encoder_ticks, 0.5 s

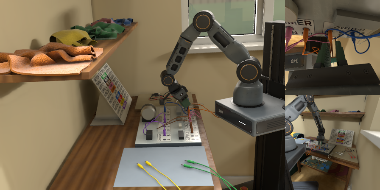R joints 37 35 117 -20 57 160, 276 -235 96, -53 4 -85, -3 -100 -2, 18. Torso joints 498. Base. Camera 1025 1191 676, -32 -90 -31, -93 35 -6
2473,2449,3381,1815,2697,3864,18,498,0,0,2048

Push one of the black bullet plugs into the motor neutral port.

2546,2381,3353,1755,2682,3586,18,498,0,0,2048
